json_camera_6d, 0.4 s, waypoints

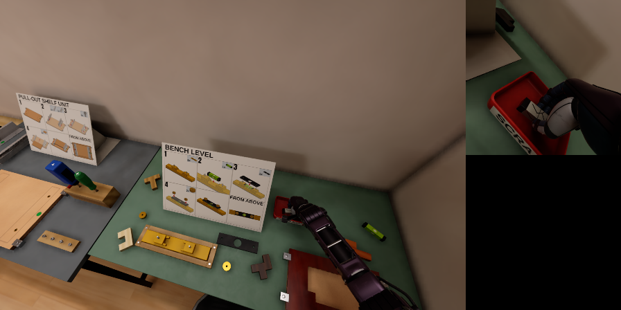R 243 233 776, 0 64 77, 8 -76 64, 14, tips 12 26 104, 19 53 105, 5 53 105, -8 35 48, -18 35 43. Base. Camera 1586, 0 -64 -77
{"arm": {"position": [0.243, 0.233, 0.776], "rotation": [-0.997, -0.062, 0.052, 0.081, -0.764, 0.640], "gripper": 0.014, "thumb": [0.012, 0.026, 0.104], "index": [0.019, 0.053, 0.105], "middle": [0.005, 0.053, 0.105], "ring": [-0.008, 0.035, 0.048], "little": [-0.018, 0.035, 0.043]}, "base": [0.000, 0.000, 0.000]}

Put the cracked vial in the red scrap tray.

{"arm": {"position": [0.243, 0.233, 0.778], "rotation": [-0.997, -0.062, 0.053, 0.082, -0.764, 0.639], "gripper": 0.028, "thumb": [0.013, 0.019, 0.104], "index": [0.020, 0.060, 0.105], "middle": [0.005, 0.060, 0.105], "ring": [-0.008, 0.034, 0.051], "little": [-0.018, 0.034, 0.046]}, "base": [0.000, 0.000, 0.000]}
